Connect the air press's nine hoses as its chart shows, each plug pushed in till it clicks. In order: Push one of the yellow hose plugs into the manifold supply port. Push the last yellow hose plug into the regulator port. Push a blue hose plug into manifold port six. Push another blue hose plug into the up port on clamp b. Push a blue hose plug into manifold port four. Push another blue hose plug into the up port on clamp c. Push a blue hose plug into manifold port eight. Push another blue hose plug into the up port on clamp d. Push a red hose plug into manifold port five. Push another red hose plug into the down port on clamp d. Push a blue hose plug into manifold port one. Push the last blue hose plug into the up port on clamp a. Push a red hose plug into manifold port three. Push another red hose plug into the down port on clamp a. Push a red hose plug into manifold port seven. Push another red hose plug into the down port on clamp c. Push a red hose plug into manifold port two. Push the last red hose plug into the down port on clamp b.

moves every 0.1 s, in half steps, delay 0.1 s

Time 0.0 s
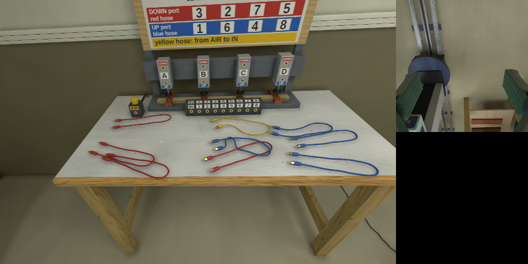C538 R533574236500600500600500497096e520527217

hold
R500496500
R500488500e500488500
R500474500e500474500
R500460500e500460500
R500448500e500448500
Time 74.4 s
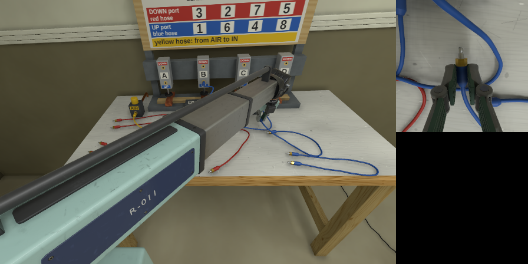C538 R569627439498595532600500505014e554571401

R502508557
R500502527
hold
hold
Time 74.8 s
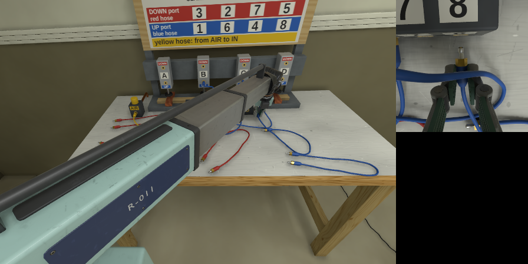C538 R569630450501595532600500497014e554573412

hold
hold
hold
hold
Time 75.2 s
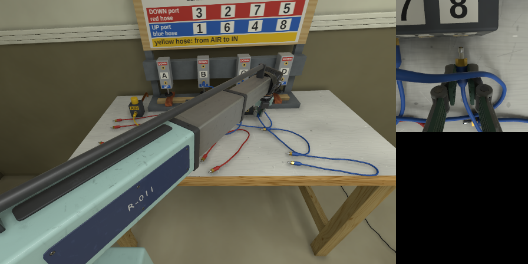C538 R569629450501595532600500497014e554573412

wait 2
R502500508
R502500517
R501500524
R501500524
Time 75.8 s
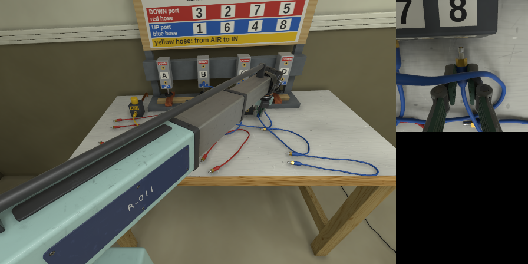C538 R570629452501595532600500497014e554573414

R500500522
R501500524
R500500527502502499500
R501500529
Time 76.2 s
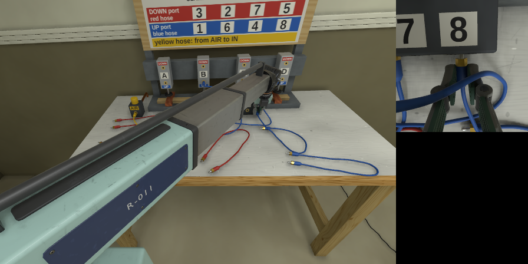C538 R570629455501595532600500497014e555573417

R501500524
hold
R501500506
R501500497504500500500
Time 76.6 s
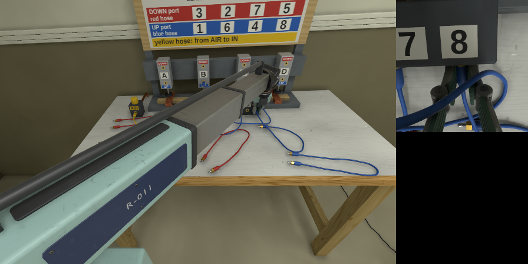C538 R570629457501595531600500497014e554573419

hold
R501500497
hold
hold
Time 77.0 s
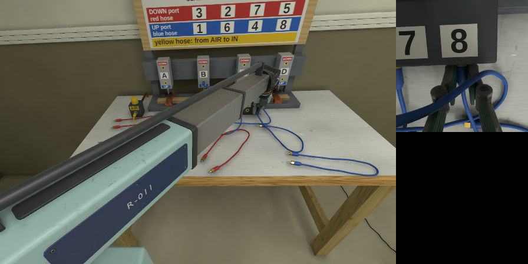C538 R570630457501594533600500497014e554573418

hold
R499500498500500500514
R499498498500500500513
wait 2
R499498498
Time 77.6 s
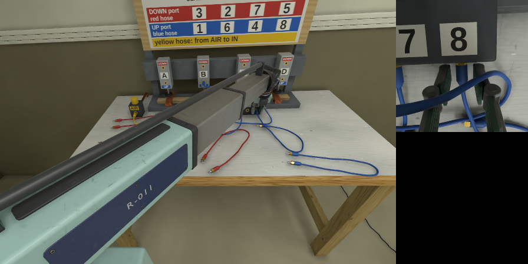C538 R570629457501594533600500497027e554573418

R502478490498498501500
R505456479498492501505
R513446469497476499500
R523450461495458498500
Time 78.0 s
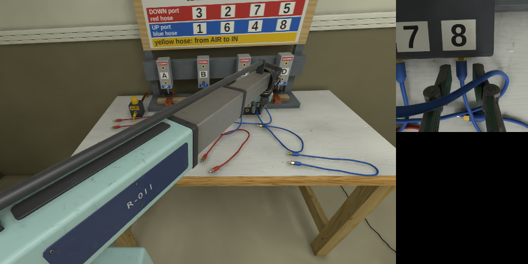C538 R570626455500595533600500498027e555569417

R536462455493444499500
R543472451490438498500
R550486448492436497500
R554494448492434497500
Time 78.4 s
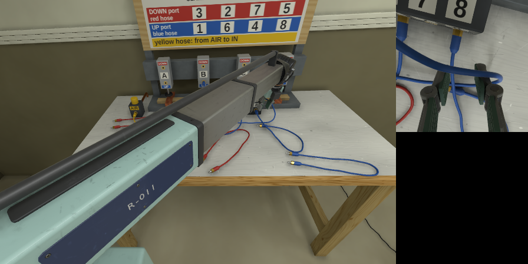C538 R576618446491596526594500534032e567561412

R557502449491434496500
R557506449493434495500
R555512450493434495500
R554520452495434494500
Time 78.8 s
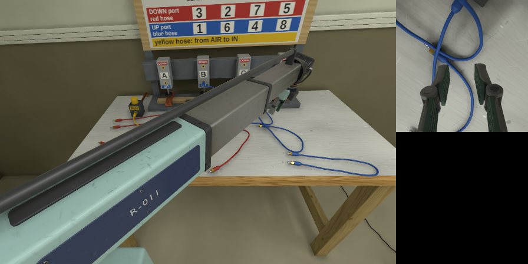C538 R585618438485597518576500565032e577561410

R540534464495442494500
R524542477496452493500
R510532488497470495500
R503516496
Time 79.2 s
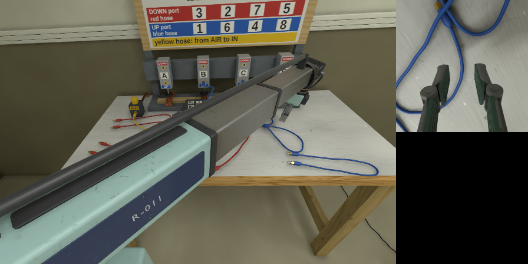C538 R593624431484598508545500590032e585567408

hold
hold
hold
hold
R495520503500500500488
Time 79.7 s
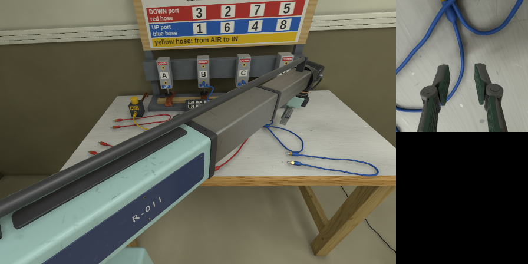C538 R593625430484599507542500591032e585567408

R491542505
R489552505
R493548504
R496534502
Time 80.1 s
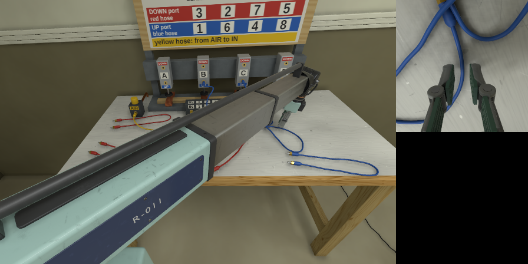C538 R592633431484598507541500591020e584574409

R500522500
R500510500
R500504500500500500487
hold
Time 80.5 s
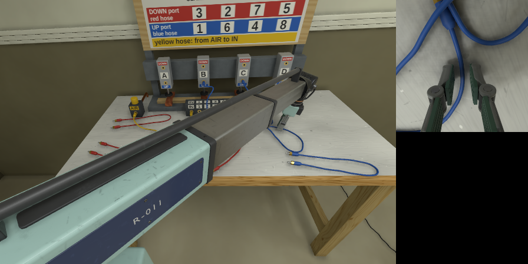C538 R592636431484598507542500591020e583576409

hold
hold
R500500500500500500497
hold
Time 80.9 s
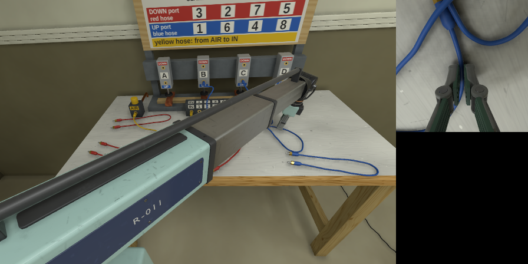C538 R592636431484598507541500591005e583576409

hold
R522492491500496500507
R545486482500492500500
R568488475500488500500
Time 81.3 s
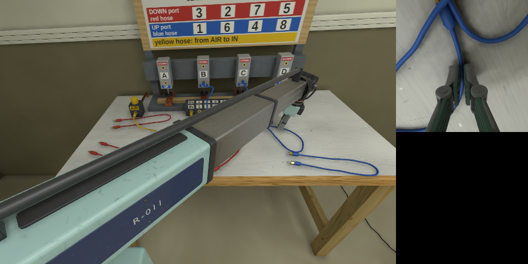C538 R595635430484599507540500592005e587575408

R574496474500486500500
R571504473500488500500
R562508476500490500500
R539508485
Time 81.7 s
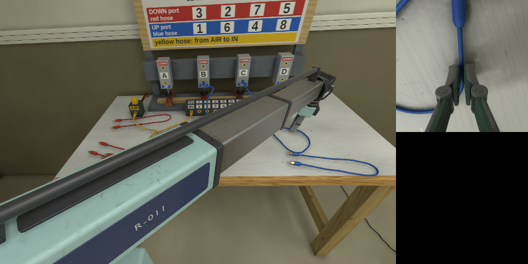C538 R607634426483598506533500594005e596575406

R519504493500496500519
hold
hold
hold
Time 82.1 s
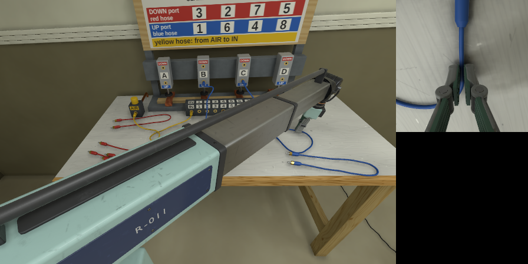C538 R610635424483598506531500595017e601576404

hold
hold
R500496500500500500508
R500478500
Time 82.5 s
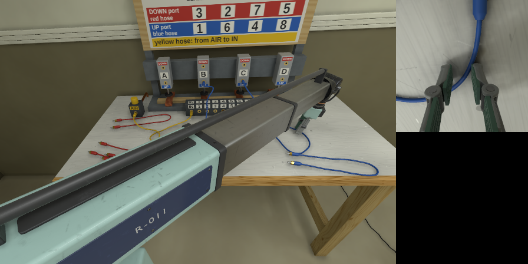C538 R610635424483598506531500595033e601576404

R500456500
R500434500
R500426500
R500446500
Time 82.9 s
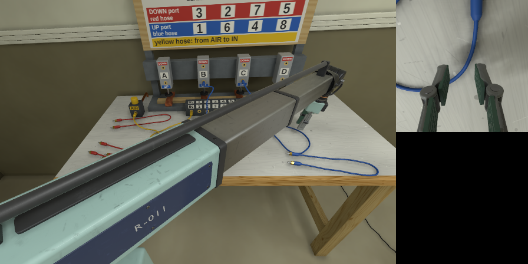C538 R610627424483598506531500595032e601570404

R500472500
hold
hold
R475508508505500513500
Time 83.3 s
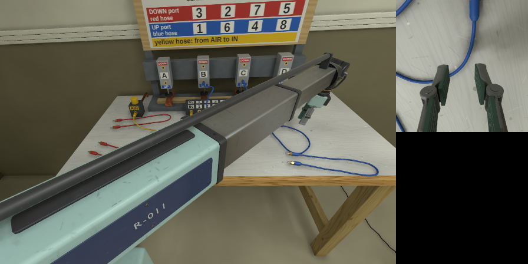C538 R610622424483598506531500595032e601564404

R450516516509500527500
R431522524512500537500
R431520524510500538500
R453512517507500528500
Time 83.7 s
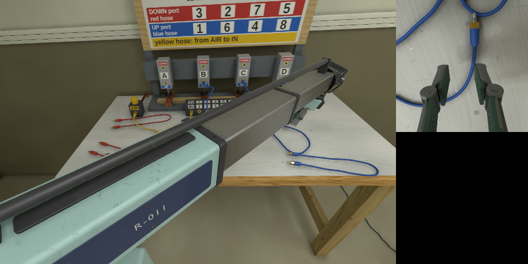C538 R600625428465593511531500595032e601569405

hold
hold
hold
R489518519502502499500
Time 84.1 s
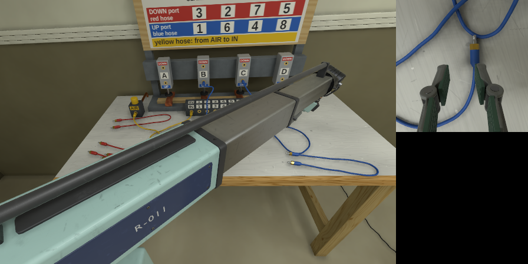C538 R597625429460591513531500595032e602571405

R478534536
R473544540
R481544530
R491532513
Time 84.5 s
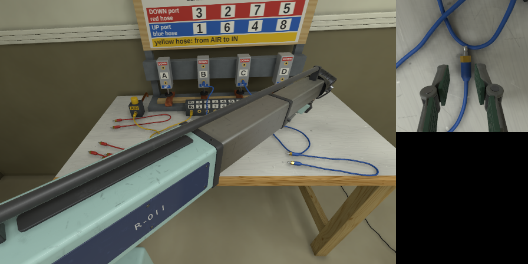C538 R594631434460591514532500595032e599576409

R496522506
R498512501
R498504501500500500468
hold
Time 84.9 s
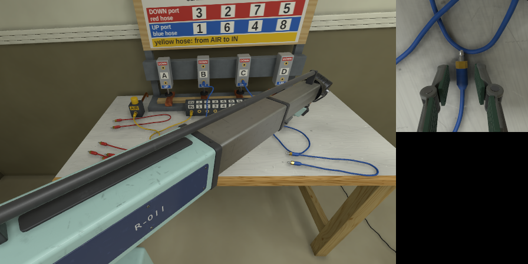C538 R593635435460591514532500595032e598580410

R500500500
hold
hold
hold
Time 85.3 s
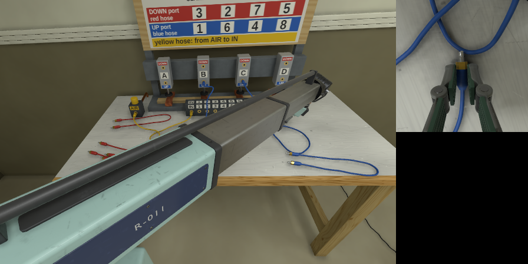C538 R593635435460591514532500595014e598580411

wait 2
R513476495
R523450493
R523412493500506500500
R514394497500514500500
R509396504500530500500
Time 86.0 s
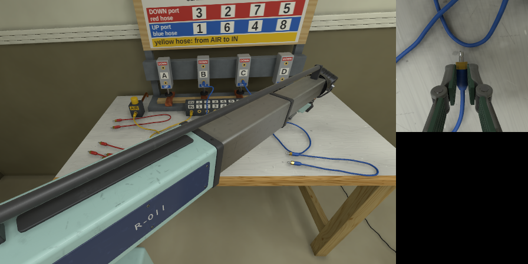C538 R596625434460591515534500594014e600568409

R505414511500546500500
R507432519500560500500
R510438529501568502500
R514444536501570502500
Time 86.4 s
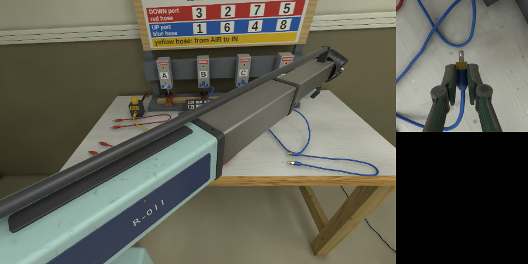C538 R597609437467591525560500580014e598555405

R515450544500570500500
R516456550500570500500
R515466555500570500500
R513474561502570499500
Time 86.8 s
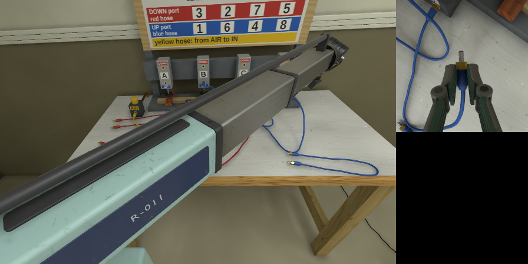C538 R600601444478591536586500552014e594549406

R511480566502568499500
R509486572502562499500
R508492577500552500500
R506498582500534500500
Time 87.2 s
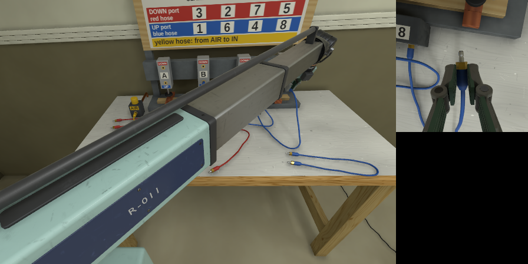C538 R602597457497590542600500507014e586546416

R505500580
R502502557
hold
hold
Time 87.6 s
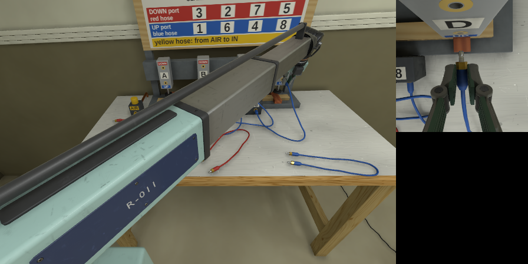C538 R603597470501591542600500497014e586546427

hold
hold
R501500511
R501500520
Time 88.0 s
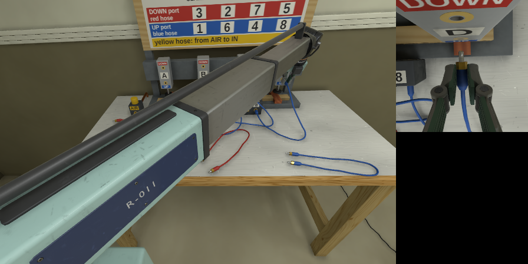C538 R603597470501591542600500497014e586546427

R502500526
R501500524
R500500522
R500500522
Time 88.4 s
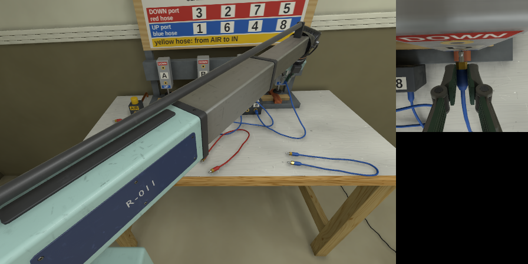C538 R603597474501591542600500497014e586546431

R502500526
R501500529
R501500524
R503500519
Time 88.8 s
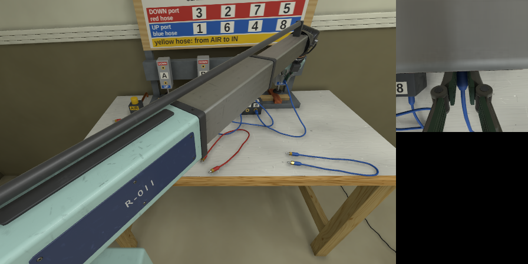C538 R603597476501591541600500497014e587546434

R502500504
R501500497
R500500496
hold
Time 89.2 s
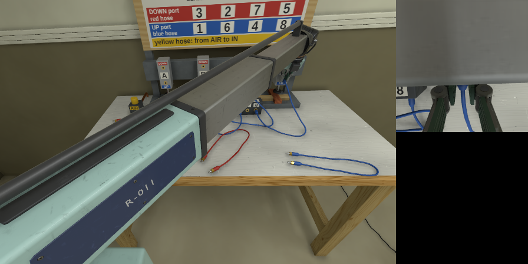C538 R603597477501591542600500497014e586546434

hold
R499500498500500500514
hold
hold
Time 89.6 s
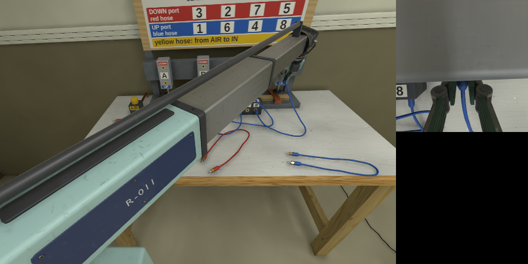C538 R603597477502591542600500497020e586546434

hold
hold
hold
R498486492500498500500
R495460476500492500500
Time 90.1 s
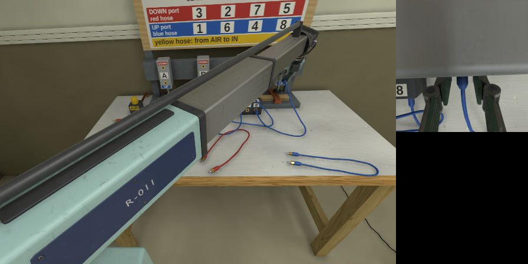C538 R603597477502591542600500497028e586546433

R477448446500478500504
R449454413498460501500
R422480394497446499500
R405508387497436499500
